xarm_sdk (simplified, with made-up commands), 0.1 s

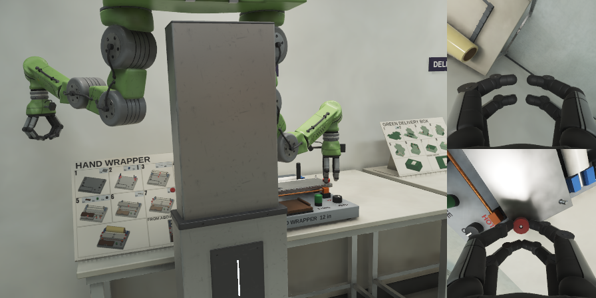R 219 -528 110, -1 0 -100, 88 -48 -1, 20, tips 19 -18 146, 18 18 146, -18 5 142, -18 -5 141. L 497 492 311, 0 0 -100, -57 82 0, 14, tips 18 15 131, 18 -15 131, -18 -15 130, -18 15 131. Base. Camera -980 281 462, 94 -30 -15, -31 -95 -4
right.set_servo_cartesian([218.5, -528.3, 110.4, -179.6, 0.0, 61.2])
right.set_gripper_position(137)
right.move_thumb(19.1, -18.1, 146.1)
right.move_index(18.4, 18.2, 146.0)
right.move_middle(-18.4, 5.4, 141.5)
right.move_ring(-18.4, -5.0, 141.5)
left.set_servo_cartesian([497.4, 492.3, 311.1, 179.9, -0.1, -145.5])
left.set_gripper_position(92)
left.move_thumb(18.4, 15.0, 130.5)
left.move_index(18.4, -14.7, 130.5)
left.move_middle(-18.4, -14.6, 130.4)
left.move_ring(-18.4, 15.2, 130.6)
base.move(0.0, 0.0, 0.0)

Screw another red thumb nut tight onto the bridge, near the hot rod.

right.set_servo_cartesian([211.6, -524.9, 111.3, -179.6, 0.0, 35.2])
right.set_gripper_position(36)
right.move_thumb(18.7, 5.2, 135.3)
right.move_index(18.4, -14.0, 129.4)
right.move_middle(-18.4, -12.4, 131.8)
right.move_ring(-18.4, 12.7, 131.6)
left.set_servo_cartesian([497.2, 492.0, 311.3, 179.9, -0.1, -145.5])
left.move_thumb(18.4, 15.3, 130.5)
left.move_index(18.4, -14.5, 130.4)
left.move_middle(-18.4, -14.7, 130.3)
left.move_ring(-18.4, 15.3, 130.5)
base.move(-0.1, 0.1, 0.0)
